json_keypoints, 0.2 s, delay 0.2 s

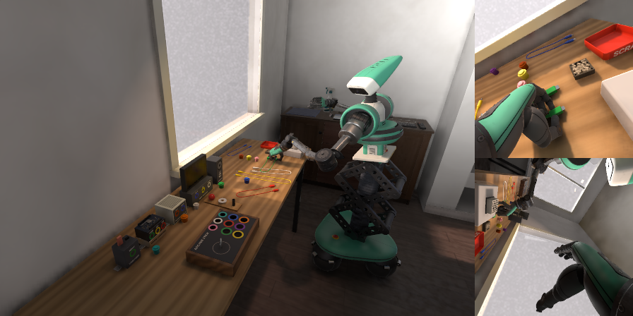R 522 -212 293, 84 52 -14, -45 82 35, 96, tips 15 -12 123, 21 106 124, 4 106 125, -13 107 122, -28 104 102. L 526 268 -4, 6 -21 -98, -96 -28 0, 3, tips 18 -33 106, 18 -58 108, 6 -44 74, -10 -40 66, -22 -39 60. Base. Camera -266 1699 746, 56 -72 -41, -79 -62 0
{"right": {"points": [420.6, -274.4, 309.8, 547.8, -259.6, 272.8, 495.6, -164.3, 313.4], "thumb": [15.0, -12.1, 123.0], "index": [21.1, 105.7, 124.2], "middle": [4.0, 106.4, 125.3], "ring": [-12.5, 106.8, 121.6], "little": [-28.2, 104.4, 102.2]}, "left": {"points": [519.2, 292.9, 112.9, 514.8, 264.7, -4.2, 537.3, 271.3, -4.3], "thumb": [17.8, -32.5, 106.4], "index": [18.4, -58.2, 108.1], "middle": [6.0, -43.7, 74.2], "ring": [-9.8, -40.1, 66.1], "little": [-21.5, -38.9, 59.7]}, "base": [0.0, 0.0, 0.000]}

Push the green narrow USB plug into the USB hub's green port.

{"right": {"points": [421.0, -274.2, 309.7, 548.1, -259.4, 272.7, 496.0, -164.0, 313.3], "thumb": [14.9, -12.0, 123.1], "index": [21.1, 105.6, 124.3], "middle": [3.9, 106.3, 125.3], "ring": [-12.6, 106.7, 121.6], "little": [-28.2, 104.3, 102.2]}, "left": {"points": [518.2, 296.8, 138.3, 514.9, 268.9, 21.2, 534.1, 274.6, 21.1], "thumb": [18.0, -40.1, 103.1], "index": [19.4, -50.7, 103.9], "middle": [6.0, -43.7, 69.3], "ring": [-9.8, -40.1, 61.3], "little": [-20.0, -39.0, 55.0]}}
